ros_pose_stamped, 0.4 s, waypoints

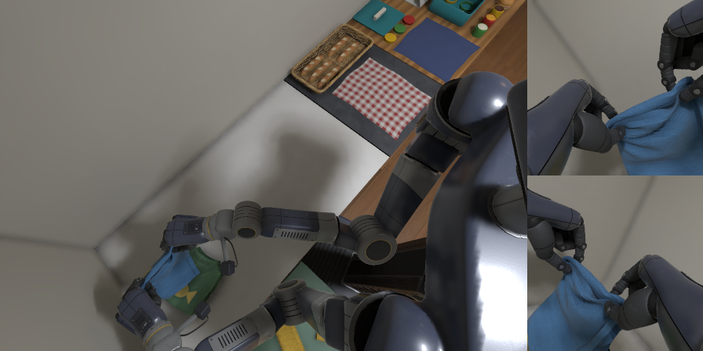R 531 284 231, 36 46 -81, 78 32 54, 0, tips 16 39 123, 17 56 124, 7 45 63, -10 43 56, -22 42 51. L 540 387 232, 52 -19 -83, -83 10 -55, 0, tips 15 -39 123, 16 -57 125, 7 -45 63, -10 -43 56, -22 -41 51. Base. Camera 267 213 930, 20 -29 -94, -88 -47 -4
right_pose: {position: {x: 0.5305, y: 0.2842, z: 0.2314}, orientation: {x: 0.494, y: 0.813, z: 0.307, w: 0.037}}
right_gripper: {position: 0.0000}
right_thumb: {thumb_x: 0.0164, thumb_y: 0.0385, thumb_z: 0.1227}
right_index: {index_x: 0.0167, index_y: 0.0557, index_z: 0.1240}
right_middle: {middle_x: 0.0065, middle_y: 0.0452, middle_z: 0.0626}
right_ring: {ring_x: -0.0099, ring_y: 0.0429, ring_z: 0.0561}
right_little: {little_x: -0.0219, little_y: 0.0421, little_z: 0.0510}
left_pose: {position: {x: 0.5399, y: 0.3871, z: 0.2319}, orientation: {x: -0.622, y: 0.727, z: -0.254, w: 0.143}}
left_gripper: {position: 0.0000}
left_thumb: {thumb_x: 0.0155, thumb_y: -0.0390, thumb_z: 0.1235}
left_index: {index_x: 0.0159, index_y: -0.0570, index_z: 0.1252}
left_middle: {middle_x: 0.0066, middle_y: -0.0453, middle_z: 0.0628}
left_ring: {ring_x: -0.0100, ring_y: -0.0430, ring_z: 0.0560}
left_little: {little_x: -0.0219, little_y: -0.0414, little_z: 0.0508}
base: {forward: 0.0000, left: 0.0000, turn_left: 0.000}

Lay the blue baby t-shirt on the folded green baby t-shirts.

right_pose: {position: {x: 0.5660, y: 0.2825, z: 0.1968}, orientation: {x: 0.492, y: 0.812, z: 0.310, w: 0.040}}
right_thumb: {thumb_x: 0.0161, thumb_y: 0.0470, thumb_z: 0.1196}
right_index: {index_x: 0.0182, index_y: 0.0459, index_z: 0.1201}
right_middle: {middle_x: 0.0064, middle_y: 0.0446, middle_z: 0.0633}
right_ring: {ring_x: -0.0103, ring_y: 0.0425, ring_z: 0.0560}
right_little: {little_x: -0.0216, little_y: 0.0422, little_z: 0.0511}
left_pose: {position: {x: 0.5757, y: 0.3851, z: 0.1963}, orientation: {x: -0.621, y: 0.727, z: -0.255, w: 0.146}}
left_thumb: {thumb_x: 0.0161, thumb_y: -0.0498, thumb_z: 0.1194}
left_index: {index_x: 0.0179, index_y: -0.0433, index_z: 0.1201}
left_middle: {middle_x: 0.0066, middle_y: -0.0454, middle_z: 0.0629}
left_ring: {ring_x: -0.0103, ring_y: -0.0425, ring_z: 0.0562}
left_little: {little_x: -0.0216, little_y: -0.0414, little_z: 0.0507}
base: {forward: -0.0001, left: 0.0000, turn_left: 0.000}
